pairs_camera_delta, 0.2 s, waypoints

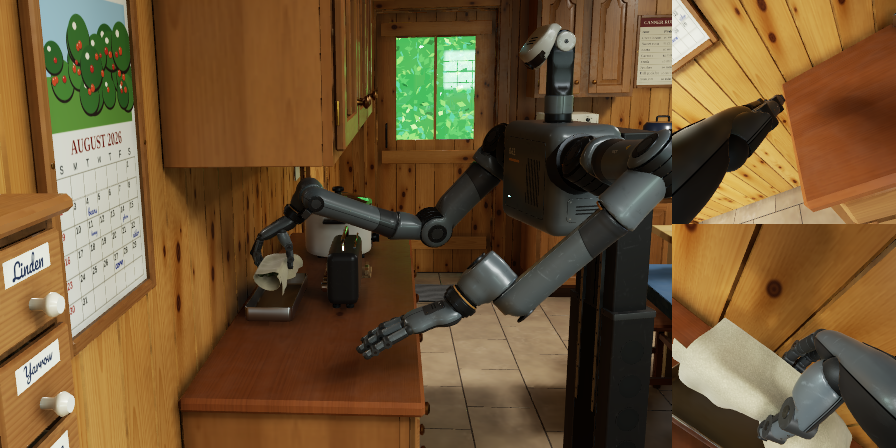R -172 109 1933, 1 98 19, -100 0 3, 63, tips 17 1 124, 27 80 125, 6 79 125, -15 77 121. L 149 257 1354, -13 94 33, 99 10 10, 28, tips 58 -103 74, 33 -143 96, 6 -153 101, -22 -144 97. Base. Camera 1519, -2 -98 -20

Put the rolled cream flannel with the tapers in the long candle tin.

R: position x=+8 y=-6 z=+28 rotation rx=+0.0 ry=+2.0 rz=+0.4 grip=-15 thumb thumb_x=+0 thumb_y=+16 thumb_z=+1 index index_x=+0 index_y=-5 index_z=-1 middle middle_x=+0 middle_y=-7 middle_z=-2 ring ring_x=+0 ring_y=-2 ring_z=+0 | L: position x=-1 y=-1 z=+2 grip=+1 thumb thumb_x=+0 thumb_y=+0 thumb_z=+0 index index_x=+0 index_y=-1 index_z=+0 middle middle_x=+0 middle_y=+0 middle_z=+0 ring ring_x=+0 ring_y=+0 ring_z=-1 | base forward=+0 left=+0 turn_left=+1.7
